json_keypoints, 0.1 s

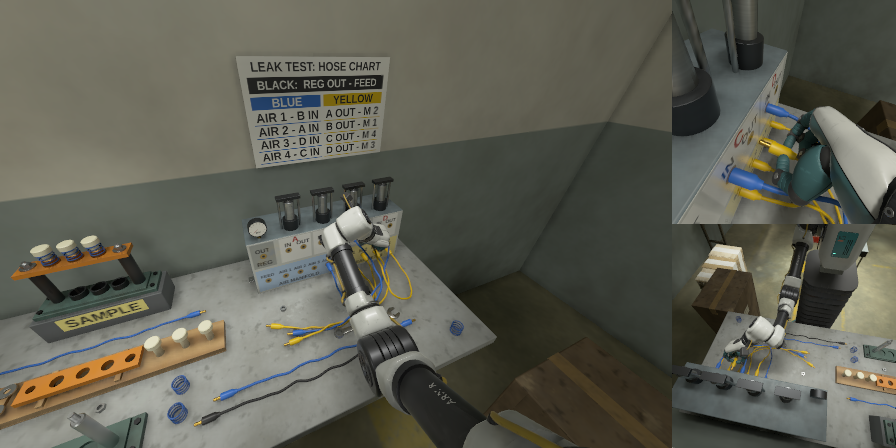R 640 -383 980, 44 0 -90, -2 -100 -1, 1, tips 18 38 106, 18 62 108, 6 45 63, -10 43 56, -22 42 51. Base. Head -22 33. Camera 85 -37 1499, 76 -31 -56, -38 -93 1
{"arm": {"points": [588.0, -382.3, 1088.3, 640.6, -372.5, 980.4, 640.2, -393.1, 980.3], "thumb": [18.4, 38.2, 106.0], "index": [17.8, 62.4, 108.0], "middle": [6.5, 45.3, 62.6], "ring": [-10.5, 42.6, 56.1], "little": [-22.1, 41.7, 50.5]}, "base": [0.0, 0.0, 0.000], "head": [-0.385, 0.578]}

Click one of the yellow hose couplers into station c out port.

{"arm": {"points": [597.9, -382.9, 1088.3, 650.5, -373.3, 980.4, 650.1, -393.5, 980.3], "thumb": [21.4, 62.1, 87.1], "index": [23.6, 37.6, 90.7], "middle": [6.5, 44.5, 63.0], "ring": [-10.7, 42.8, 56.1], "little": [-21.7, 41.7, 50.4]}, "base": [-0.1, 0.1, 0.000]}
